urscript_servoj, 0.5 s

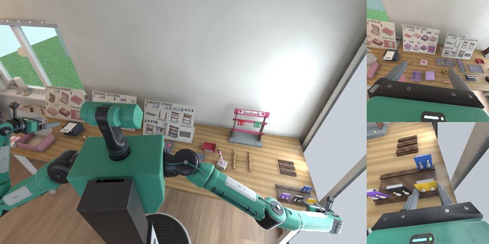R joints 128 125 -133 31 -37 61 -96, 60 -970 32, 73 -20 -65, -27 -96 0, 51. L joints -18 59 80 138 -77 93 7, 335 452 488, 80 -29 -53, -34 -94 0, 110. Torso joints 677. Base. Camera -413 -236 1096, 76 -2 -65, -3 -100 -2
servoj([2.2284, 2.1845, -2.3147, 0.5349, -0.6501, 1.0643, -1.6778]) # right
rq_move(138) # right
servoj([-0.3195, 1.0259, 1.3935, 2.4067, -1.3441, 1.6179, 0.1307]) # left
rq_move(0) # left
set_torso([0.677])
set_base([0.000, 0.000, 0.0000])

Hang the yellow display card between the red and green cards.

servoj([2.2275, 2.1849, -2.3149, 0.5358, -0.6503, 1.0641, -1.6759]) # right
rq_move(151) # right
set_base([0.000, 0.000, 0.0003])
